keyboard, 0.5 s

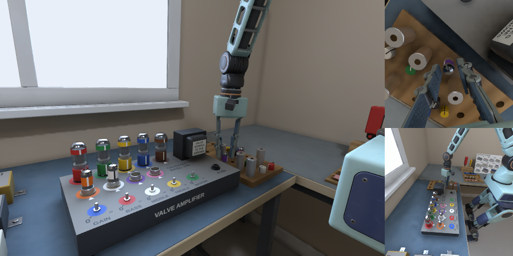R 121 231 622, 0 100 0, -100 0 -9, 32. Base. Camera 297, 1 24 97, 100 -5 0

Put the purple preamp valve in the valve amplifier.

> f7 s1 x24
